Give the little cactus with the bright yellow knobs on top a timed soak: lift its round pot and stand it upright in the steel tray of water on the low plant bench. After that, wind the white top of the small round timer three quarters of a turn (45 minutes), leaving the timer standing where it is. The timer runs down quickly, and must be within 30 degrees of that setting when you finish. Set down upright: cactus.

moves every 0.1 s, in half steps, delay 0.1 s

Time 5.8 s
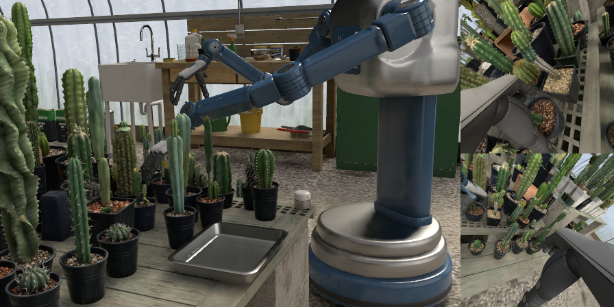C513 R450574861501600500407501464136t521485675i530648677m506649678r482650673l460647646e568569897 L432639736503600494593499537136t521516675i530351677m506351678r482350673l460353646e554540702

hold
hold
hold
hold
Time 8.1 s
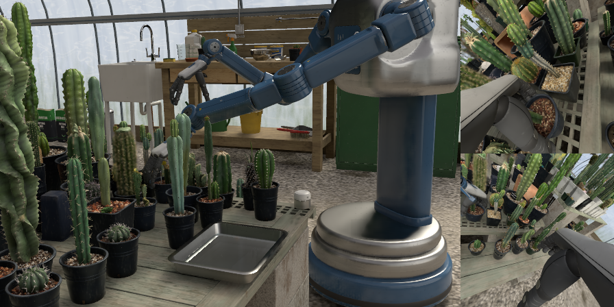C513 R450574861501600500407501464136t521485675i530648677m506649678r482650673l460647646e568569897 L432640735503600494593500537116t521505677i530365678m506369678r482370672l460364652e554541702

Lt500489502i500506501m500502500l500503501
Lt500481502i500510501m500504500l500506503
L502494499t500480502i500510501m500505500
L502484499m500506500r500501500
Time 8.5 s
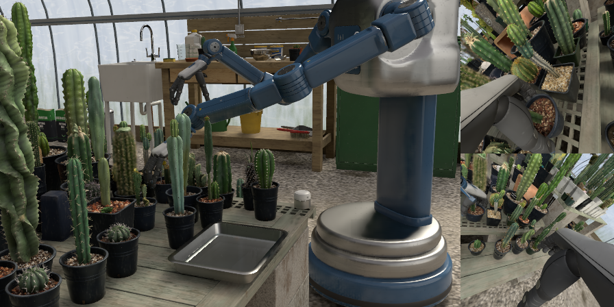C513 R450574861501600500407501464136t521485675i530648677m506649678r482650673l460647646e568569897 L432640736503600494593500537112t521501677i530367678m506369678r483372672l461370654e554541702

L502468499i499510501m500507500
L498434501t500483501
L493406504
L490382505e479448481
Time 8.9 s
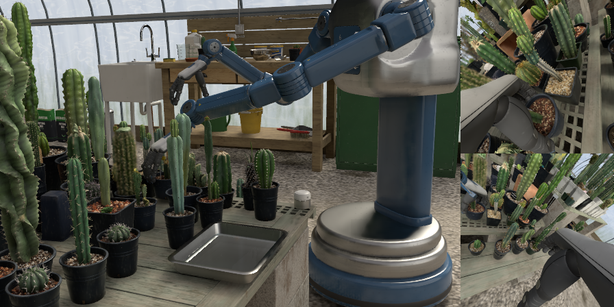C513 R450574860501600500407501464136t521485675i530648677m506649678r482650673l460647646e568569897 L431630736502600494593500537112t522501677i530367678m506369678r483372672l461370654e553537696

L490376505e477442485
L495374503e480444482
L500378500e482448482
L502378499e484448483
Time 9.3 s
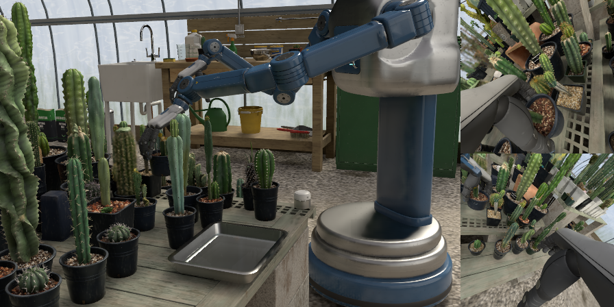C513 R450574861501600500407501464136t521485675i530648677m506649678r482650673l460647646e568569897 L429606737502600494593501537111t522501677i530367678m506369678r483372672l461370654e550527689

L502376499e485446487
L504376501e484438491
L504380499e481420492
L502398499e483430501
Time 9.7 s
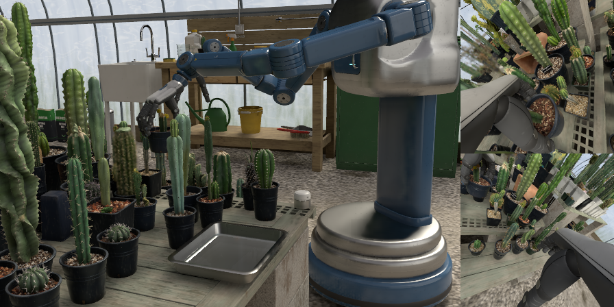C513 R450574861501600500407501464136t521485675i530648677m506649678r482650673l460647646e568569897 L429583737502600494593501537111t522501677i530367678m506369678r483372672l461370654e548514683

L502422501e489452507
L504458501e495480511
Le497492511
hold
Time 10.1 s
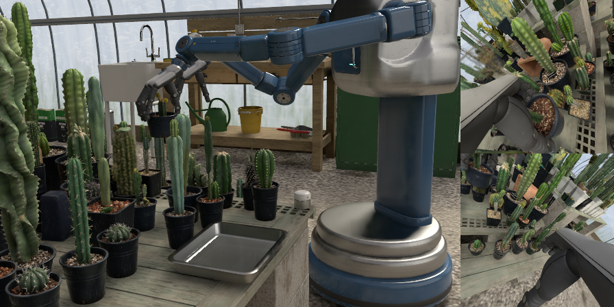C513 R450574861501600500407501464136t521485675i530648677m506649678r482650673l460647646e568569897 L429574737502600494593500537111t522500677i530367678m506369678r483372672l461370654e547508682

hold
L524490490
L548488479
L576488462
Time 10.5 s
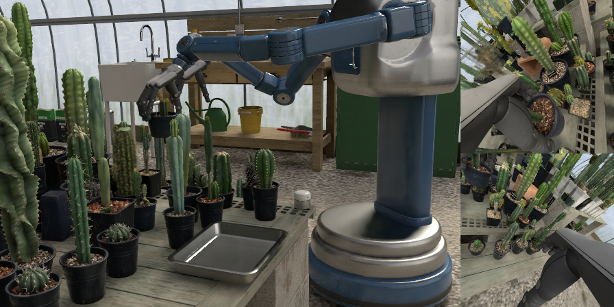C513 R450574861501600500407501464136t521485675i530648677m506649678r482650673l460647646e568569897 L433573735502600494593500537111t522500677i530367678m506369678r482372672l461370654e548508676

L593488455500502500500
L602488451e537506405
L606490452e539502411
L606490452e542502416
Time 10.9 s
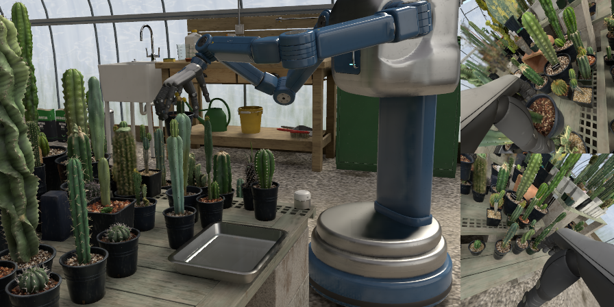C513 R450574860501600500407501464136t521485675i530648677m506649678r482650673l460647646e568569897 L453572726500600494593502536111t522500677i530367678m506369678r482372672l461370654e556510655

L606490452e544504421
L604490452500502494500e545502428
L604490452e548502429
L604490452499502496500e552502430
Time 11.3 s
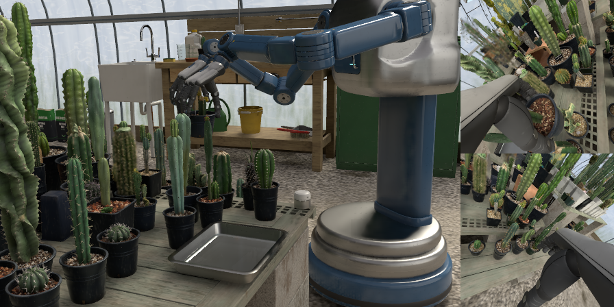C513 R450574861501600500407501464136t521485675i530648677m506649678r482650673l460647646e568569897 L474571717501600494593502536111t522500677i530367678m506369678r482372672l461370654e567511637

L606490452t498483501e556502431
L606488452e557498436
L605490450e561498435
L600492444499502496500e568498435
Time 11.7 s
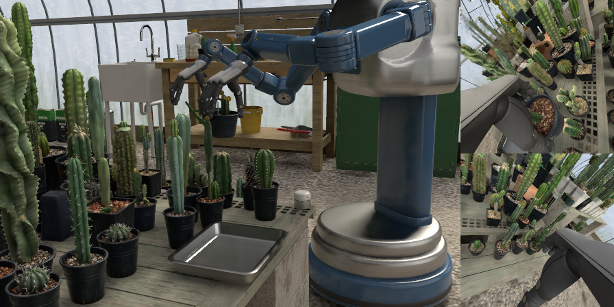C513 R450574861501600500407501464136t521485675i530648677m506649678r482650673l460647646e568569897 L495569707500600494594502535111t520500677i530367678m506369678r482372672l461370654e580511623

L595494434e573496436
L587494426e583492433
L577496417e591488433
L564500406499502496500t501483501i500511501e599486436
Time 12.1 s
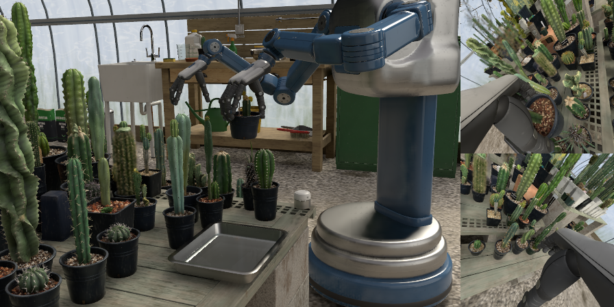C513 R450574861501600500407501464136t521485675i530648677m506649678r482650673l460647646e568569897 L513569693501600494594501534111t520500677i530367678m506369678r482372672l461370654e598510608

L550504396e606488440
L533506391501502498500e605488448
L516506390501502498500e599484455
L500508389e583484466
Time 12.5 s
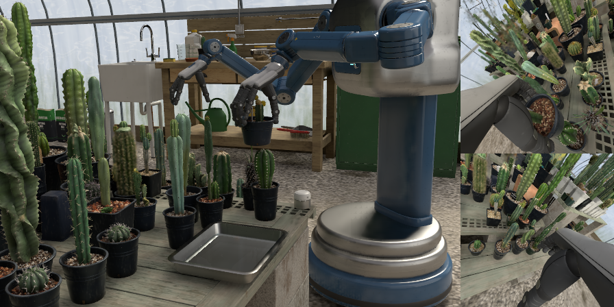C513 R450574860501600500407501464136t521485675i530648677m506649678r482650673l460647646e568569897 L520571671502600494595500532111t521501677i530367678m506369678r482372672l461370654e620507597

L490508388
L481510390500502500500
L478510391
L476510391
